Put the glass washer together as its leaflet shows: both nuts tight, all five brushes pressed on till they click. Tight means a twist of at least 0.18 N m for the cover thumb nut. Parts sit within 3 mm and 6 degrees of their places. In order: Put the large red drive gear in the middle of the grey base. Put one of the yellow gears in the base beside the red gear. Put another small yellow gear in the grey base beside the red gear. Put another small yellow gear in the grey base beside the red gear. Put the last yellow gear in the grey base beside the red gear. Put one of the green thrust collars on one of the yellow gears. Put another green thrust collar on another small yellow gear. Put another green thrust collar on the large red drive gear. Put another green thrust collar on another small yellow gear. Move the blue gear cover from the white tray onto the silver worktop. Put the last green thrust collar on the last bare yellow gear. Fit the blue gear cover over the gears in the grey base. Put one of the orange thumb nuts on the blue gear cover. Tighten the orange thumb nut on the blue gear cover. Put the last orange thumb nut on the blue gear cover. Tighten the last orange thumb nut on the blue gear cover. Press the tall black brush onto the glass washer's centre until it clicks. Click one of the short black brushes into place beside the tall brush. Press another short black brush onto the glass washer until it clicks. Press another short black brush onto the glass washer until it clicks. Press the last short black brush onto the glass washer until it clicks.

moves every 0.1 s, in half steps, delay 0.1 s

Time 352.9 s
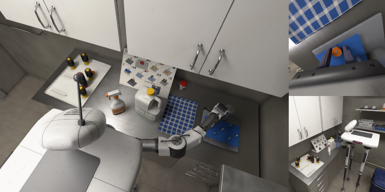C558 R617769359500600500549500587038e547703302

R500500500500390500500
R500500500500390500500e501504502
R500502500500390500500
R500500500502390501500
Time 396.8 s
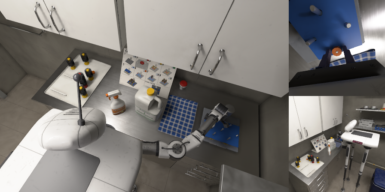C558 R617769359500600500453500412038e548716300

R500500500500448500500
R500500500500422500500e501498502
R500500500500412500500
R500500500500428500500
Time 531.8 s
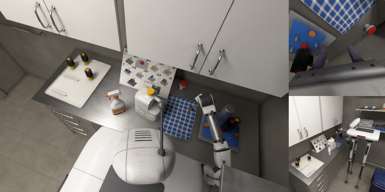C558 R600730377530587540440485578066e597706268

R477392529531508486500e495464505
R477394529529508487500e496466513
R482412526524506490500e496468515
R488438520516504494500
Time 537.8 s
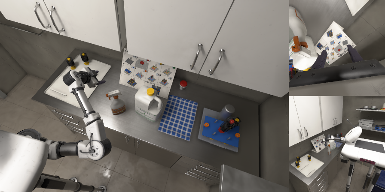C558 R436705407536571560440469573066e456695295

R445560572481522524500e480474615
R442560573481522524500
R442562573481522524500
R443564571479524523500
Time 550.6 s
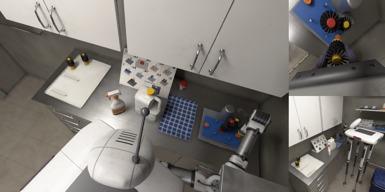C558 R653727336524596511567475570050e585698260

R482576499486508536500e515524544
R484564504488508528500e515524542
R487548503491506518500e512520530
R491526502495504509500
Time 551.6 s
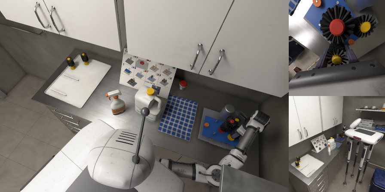C558 R649743335500600500575500566050e588704270

R500502500
R499506502
R499510502499500502500
R498512501
R498514499
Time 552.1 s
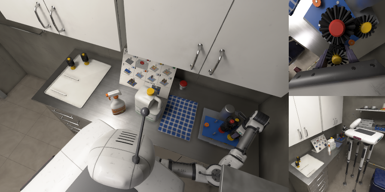C558 R649744336500600500575500566050e589704271

R500512500
R500512500
R500510500
R500512500
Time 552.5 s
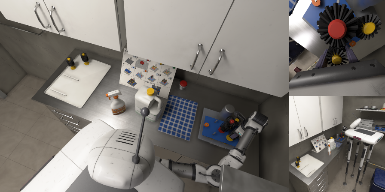C558 R649747336499600500575500566050e589706270

R502512501
R500512500
R500512500
R500512500
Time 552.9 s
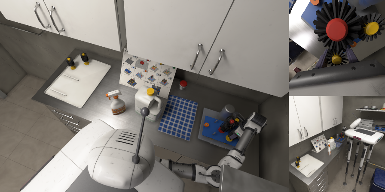C558 R649749336499600500575500566050e589707270

R500512500
R500512500
R500512500
R500510500
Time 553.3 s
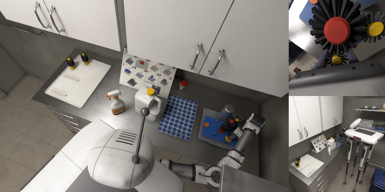C558 R649752336499600500575500566050e589709270

R500510500
R500514500
R500518500
R502524501
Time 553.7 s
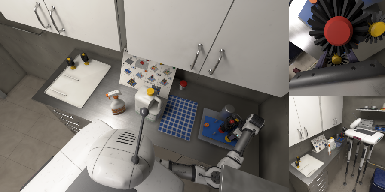C558 R649753336500600500575500566050e589709269

R502528501e502506501
R502532501
R502536501
R504504501500500500500
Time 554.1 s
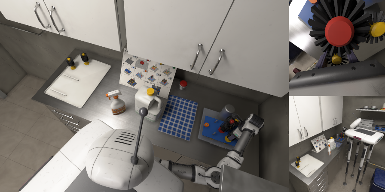C558 R649753336500600501575500566050e589709269

hold
hold
hold
hold
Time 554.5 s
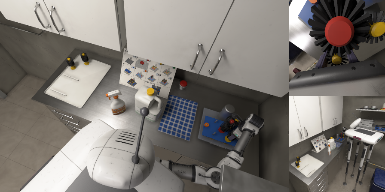C558 R649753336500600501575500566050e589709269

hold
R502502501499500502500
R502498501
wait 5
R500500500500500500500
hold
hold
hold
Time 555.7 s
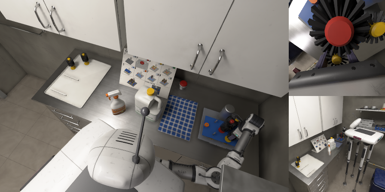C558 R649753336500600501575500566050e589709269

R502500501500500500512
R502498501
hold
hold
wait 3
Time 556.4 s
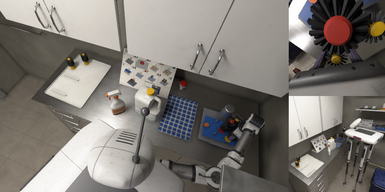C558 R649753336500600501575500566062e589709269

hold
R500498500
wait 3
R500474500
R500448500
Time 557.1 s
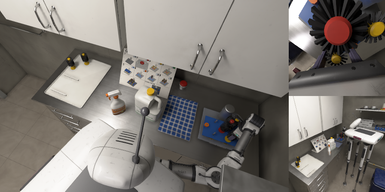C558 R649752336500600501575500566062e589709269

R498432499
R492438498
R474458491e493476481
R452480480498500499504e484476452
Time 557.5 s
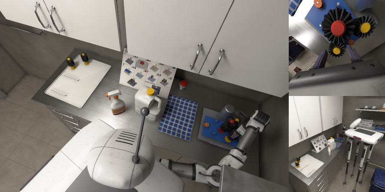C558 R649742336500600501575500566062e589704270

R428492474500498500500e478482430
R419492477502496499500e475490425
R425488500506488493500
R435484523512482487500
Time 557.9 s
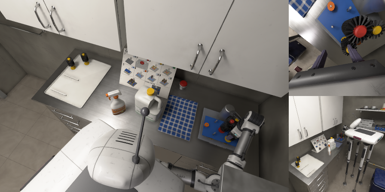C558 R636738331501600501574499567066e585700258

R442480544515476483500
R442476550516472482500e491502479
R443472555516470480500e492498483
R443472555518470480500e494500486
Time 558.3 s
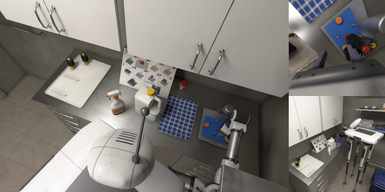C558 R623734338511599511562485577066e582701252

R443472557518470480500
R441472556517472482500
R441472556517472482500
R441472554518472480500e501506502
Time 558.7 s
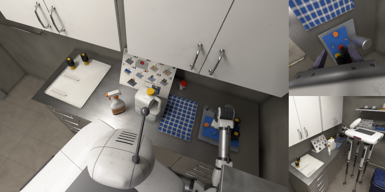C558 R611728349521594526541468585066e582701250

R443472555518470480500e501504502
R443470557518470480500e504502509
R442472559518470480500
R443472561518472480500
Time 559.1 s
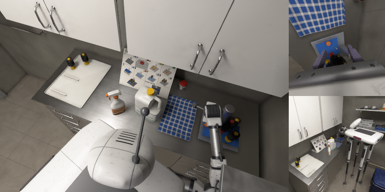C558 R599723360527587542518453586066e582702250

R447472562516472480500
R451470565516472480500e512502530
R454470568518470480500e512504532
R455470571518470480500e513504537
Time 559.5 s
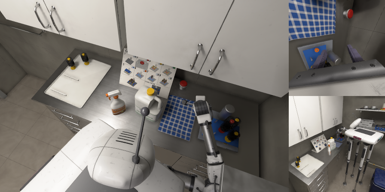C558 R588717373529577557494442581066e584703255

R459472574518470480500e513506541
R460472576518472480500
R462472577518472480500
R466472576516472482500
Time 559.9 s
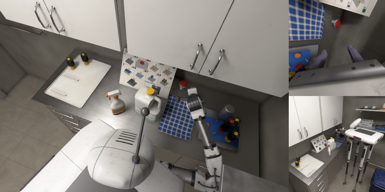C558 R579711388525565571469436570066e587704264

R475476561513478485500e509504542
R481484545510484488500e505498528
R490490522506492493500e503500513
hold
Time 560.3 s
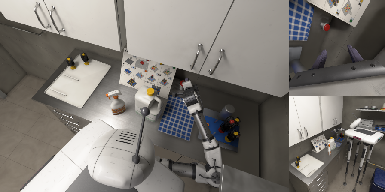C558 R574706400520556580452434558066e589705272

hold
hold
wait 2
B500502501
B500506502
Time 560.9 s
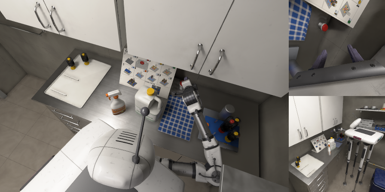C558 R573706401519555581450434556066e589706273

B499511504
B499515506
B498520508
B498524509
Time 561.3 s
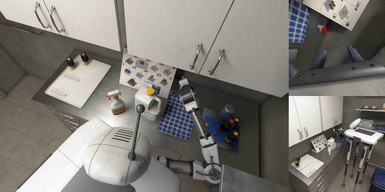C558 R570706403518555581450434556066e586706276

B497528510
B497531512
B497535513
B497538514
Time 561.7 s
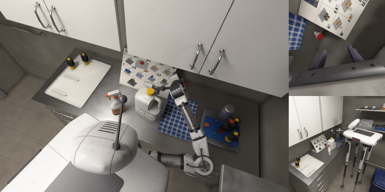C558 R554706412516555582448434554066e575706284

B497540515
B496542517
B496544517
B496546518
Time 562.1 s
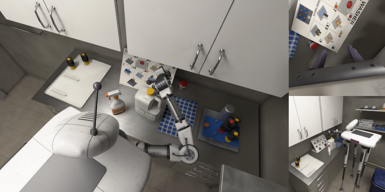C558 R532706423512555583446434552066e559706297

B496547518
B496547518
B496547518
B496547518
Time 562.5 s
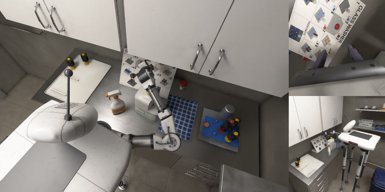C558 R506706436508555583444434549066e539706310

B495546518
B495544517
B496542516
B497541515
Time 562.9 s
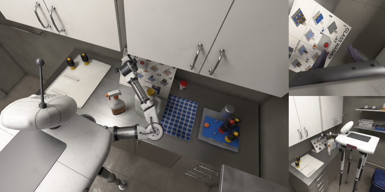C558 R479706446504555583441434547066e519706323

B497538514
B497535514
B497532512
B498529511
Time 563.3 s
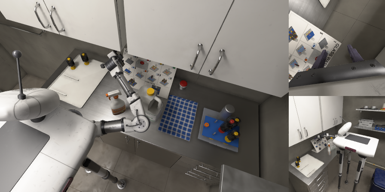C558 R457706454501555583439434544066e501706332

B498524509
B498520508
B498516506
B499512505
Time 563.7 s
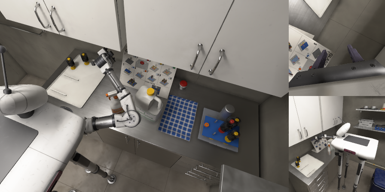C558 R442706459499555583438434542066e490706338

B500507503
hold
hold
hold
